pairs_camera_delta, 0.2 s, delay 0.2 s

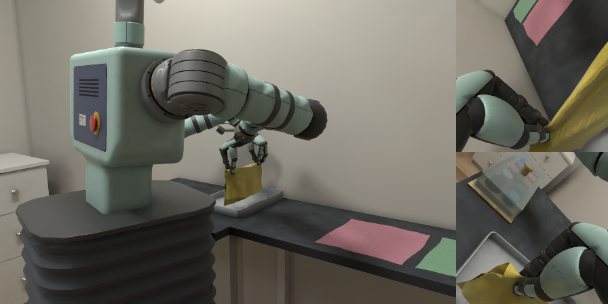R 5 57 1314, 2 98 19, -73 -11 68, 0, tips 11 30 106, 15 39 104, 4 39 105. L 104 33 1433, 11 95 29, -84 -6 54, 0, tips 11 -31 106, 17 -40 105, 4 -40 106. Base. Camera 429, -2 -98 -18

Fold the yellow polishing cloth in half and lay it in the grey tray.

R: position x=+3 y=-7 z=-7 rotation rx=-0.6 ry=-1.0 rz=-0.2 thumb thumb_x=+3 thumb_y=+20 thumb_z=-7 index index_x=+2 index_y=-10 index_z=-4 middle middle_x=+0 middle_y=-6 middle_z=-3 | L: position x=+6 y=-8 z=-5 rotation rx=+0.0 ry=+0.1 rz=-0.1 grip=+1 thumb thumb_x=+3 thumb_y=-19 thumb_z=-7 index index_x=+0 index_y=+10 index_z=-4 middle middle_x=+0 middle_y=+7 middle_z=-4 | base forward=+0 left=+0 turn_left=+0.0
